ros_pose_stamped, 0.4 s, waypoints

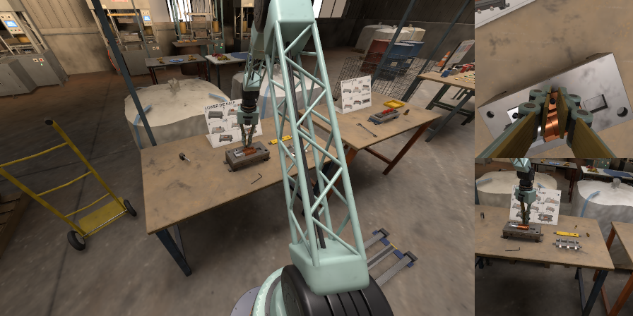R 827 -258 115, 1 0 -100, -51 -86 0, 11. Base. Camera 55 174 775, 67 -32 -67, -43 -90 0
pose: {position: {x: 0.8274, y: -0.2581, z: 0.1146}, orientation: {x: -0.965, y: 0.263, z: -0.003, w: 0.002}}
gripper: {position: 0.0113}
base: {forward: 0.0000, left: 0.0000, turn_left: 0.000}

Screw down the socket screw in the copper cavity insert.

pose: {position: {x: 0.8288, y: -0.2524, z: 0.1137}, orientation: {x: -1.000, y: 0.000, z: -0.001, w: -0.001}}
gripper: {position: 0.0223}
